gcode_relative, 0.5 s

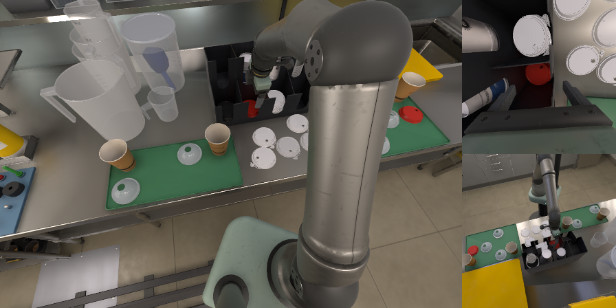R 559 286 146, 18 11 -98, -83 -52 -21, 98. Base. Head 20 60. Camera -5 173 672, 47 17 -87, 35 -94 0

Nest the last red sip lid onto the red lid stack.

G91 G1 X-31.1 Y-83.6 Z27.2 A-5.2 B-2.8 C3.8 S97.8
